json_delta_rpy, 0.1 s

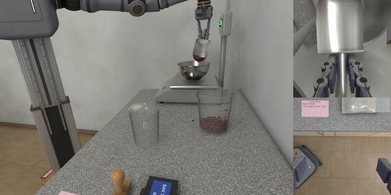R 633 -226 285, 23 27 -94, 70 -71 -4, 106. L 308 804 316, -10 13 -99, -84 -55 1, 16. Camera 995 91 346, -84 42 -34, 47 88 -9

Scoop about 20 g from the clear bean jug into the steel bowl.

{"left": {"position": {"x": -4.1, "y": 2.6, "z": 0.4}, "rotation": {"roll": 1.9, "pitch": 2.5, "yaw": 0.4}, "grip": 0.01}}
